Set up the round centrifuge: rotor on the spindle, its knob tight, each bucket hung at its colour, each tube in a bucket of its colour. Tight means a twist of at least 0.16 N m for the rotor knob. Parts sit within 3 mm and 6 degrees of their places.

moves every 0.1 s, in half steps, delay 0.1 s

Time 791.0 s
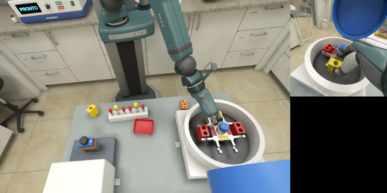C553 R559634320549587500508496400032t515521625i524568626m506568625e494525395

Ri500502499m500504500
Rm500504500
hold
R498492500t500494500i500507500m500512501
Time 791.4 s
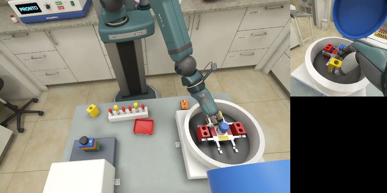C553 R560634320549587500508496400034t515521625i524572625m506569624e495525395

R491466506t500488499i500512500m500520500
R473448513500500502500m500515500
R438452519499502506500m500505500
R407462520498504510500t500498500m500498500
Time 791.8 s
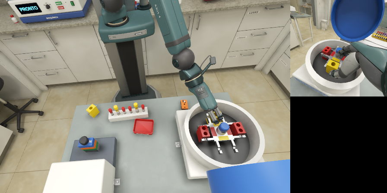C553 R553626323547588499507495400060t515510624i524583625m506587625e489516400

R391468521498504512500
R384472522500506512500
R382478522500506512500
R380484521499506514500
